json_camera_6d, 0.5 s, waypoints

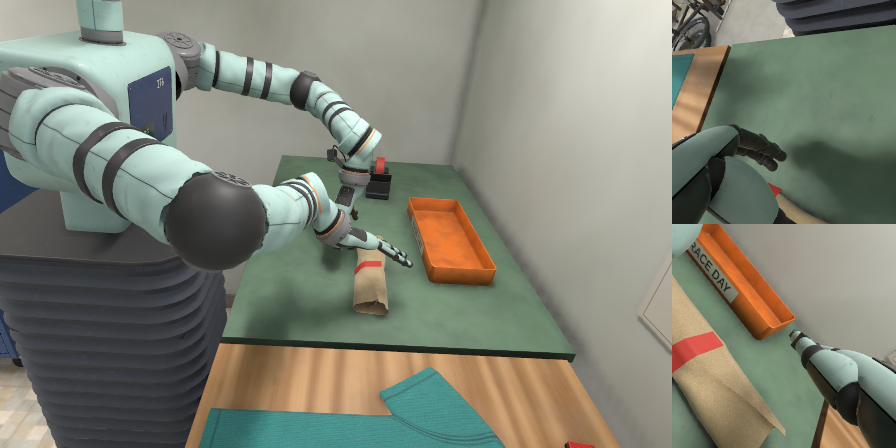R 52 92 787, 5 85 52, 99 -13 11, 24, tips 47 87 62, 23 121 81, 4 126 89. L 22 15 929, 18 65 74, 47 -71 52, 76, tips 13 5 104, 18 -84 105, 3 -83 105. Base. Camera 1357, 6 -87 -49
{"right": {"position": [0.052, 0.092, 0.787], "rotation": [-0.163, -0.504, 0.848, 0.985, -0.129, 0.113], "gripper": 0.024, "thumb": [0.047, 0.087, 0.062], "index": [0.023, 0.121, 0.081], "middle": [0.004, 0.126, 0.089]}, "left": {"position": [0.022, 0.015, 0.929], "rotation": [-0.865, -0.255, 0.433, 0.470, -0.713, 0.520], "gripper": 0.076, "thumb": [0.013, 0.005, 0.104], "index": [0.018, -0.084, 0.105], "middle": [0.003, -0.083, 0.105]}, "base": [0.000, 0.000, 0.000]}

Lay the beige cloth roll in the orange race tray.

{"right": {"position": [0.046, 0.083, 0.797], "rotation": [0.012, -0.486, 0.874, 0.999, -0.031, -0.032], "gripper": 0.024, "thumb": [0.047, 0.087, 0.062], "index": [0.023, 0.120, 0.081], "middle": [0.004, 0.129, 0.085]}, "left": {"position": [0.026, -0.009, 0.950], "rotation": [-0.996, -0.005, -0.089, -0.068, -0.608, 0.791], "gripper": 0.076, "thumb": [0.013, 0.005, 0.104], "index": [0.018, -0.084, 0.106], "middle": [0.003, -0.083, 0.105]}, "base": [0.000, 0.000, 0.000]}
